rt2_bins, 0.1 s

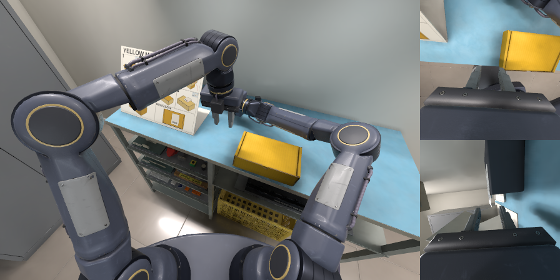R 719 -60 83, 65 75 -11, -7 -9 -99, 40. L 444 -46 176, 6 -12 -99, -39 -91 9, 38. Base. Head 0 49. Camera 51 -1 535, 66 0 -75, 0 -100 0

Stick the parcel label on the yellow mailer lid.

0 133 133 127 129 127 128 162 128 128 128 128 128 128 168 128 128 128 128 128
